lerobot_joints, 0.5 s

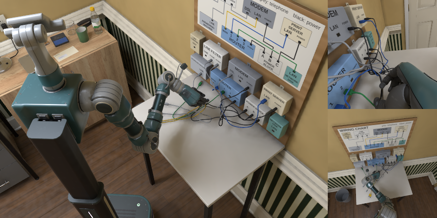R joints 2 15 17 104 -45 -101 134, 383 -523 138, 40 -63 -67, -85 -53 0, 11, tips 15 29 124, 16 65 125, 6 44 74, -10 41 66, -22 39 60. Torso joints 866. Base. Camera -626 -485 1248, 64 11 -76, 8 -99 -8
{"j1.pos": 2.1, "j2.pos": 14.9, "j3.pos": 17.4, "j4.pos": 104.4, "j5.pos": -44.8, "j6.pos": -100.6, "j7.pos": 134.2, "grip.pos": 11, "thumb_x.pos": 15.1, "thumb_y.pos": 28.5, "thumb_z.pos": 124.4, "index_x.pos": 15.6, "index_y.pos": 65.5, "index_z.pos": 125.1, "middle_x.pos": 6.3, "middle_y.pos": 43.5, "middle_z.pos": 74.0, "ring_x.pos": -9.7, "ring_y.pos": 40.6, "ring_z.pos": 65.6, "little_x.pos": -21.6, "little_y.pos": 38.7, "little_z.pos": 59.7, "t1.pos": 866.2, "forward.pos": 0.0, "left.pos": 0.0, "turn_left.pos": 0.0}

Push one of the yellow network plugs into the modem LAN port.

{"j1.pos": -1.5, "j2.pos": 12.6, "j3.pos": 16.7, "j4.pos": 114.9, "j5.pos": -46.9, "j6.pos": -101.3, "j7.pos": 109.5, "grip.pos": 0, "thumb_x.pos": 15.2, "thumb_y.pos": 37.6, "thumb_z.pos": 124.5, "index_x.pos": 15.7, "index_y.pos": 58.3, "index_z.pos": 125.2, "middle_x.pos": 6.1, "middle_y.pos": 43.5, "middle_z.pos": 73.7, "ring_x.pos": -9.7, "ring_y.pos": 40.6, "ring_z.pos": 65.5, "little_x.pos": -21.1, "little_y.pos": 38.8, "little_z.pos": 59.1, "t1.pos": 865.3, "forward.pos": 0.0, "left.pos": -0.1, "turn_left.pos": 0.0}
